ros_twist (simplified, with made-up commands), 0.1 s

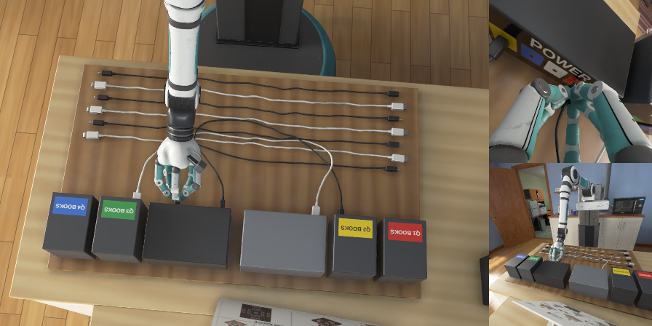R 722 -151 65, 73 -3 -68, -24 -95 -21, 7, tips 0 -10 143, 8 -3 143, 5 8 143, -5 14 145, -12 -8 144. Base. Camera 1075 31 1412, -31 -2 -95, -7 100 0

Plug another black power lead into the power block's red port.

twist: {linear: {x: 0.014, y: 0.001, z: 0.003}, angular: {x: 0.00, y: 0.00, z: 0.00}}
gripper: {position: 0.000}
thumb: {thumb_x: 0.000, thumb_y: 0.000, thumb_z: 0.000}
index: {index_x: 0.000, index_y: 0.000, index_z: 0.000}
middle: {middle_x: 0.000, middle_y: 0.000, middle_z: 0.000}
ring: {ring_x: 0.000, ring_y: 0.000, ring_z: 0.000}
little: {little_x: 0.000, little_y: 0.000, little_z: 0.000}
cmd_vel: {linear: {x: 0.000, y: 0.000}, angular: {z: 0.00}}
